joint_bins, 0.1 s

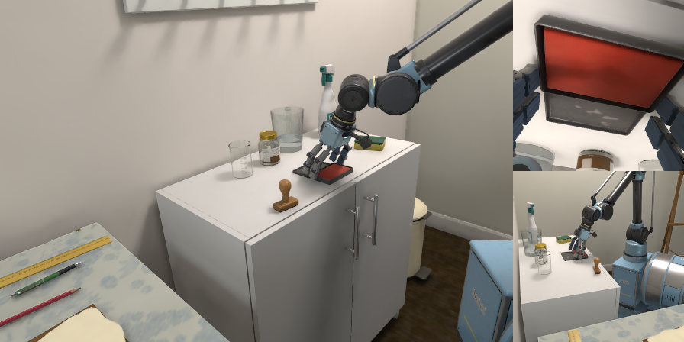R joints -81 10 126 -12 70 32, 406 616 18, 24 31 -92, -78 62 1, 114. Camera -606 627 441, 91 17 -39, 15 -99 -8

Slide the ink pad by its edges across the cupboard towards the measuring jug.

128 128 128 128 128 128 221
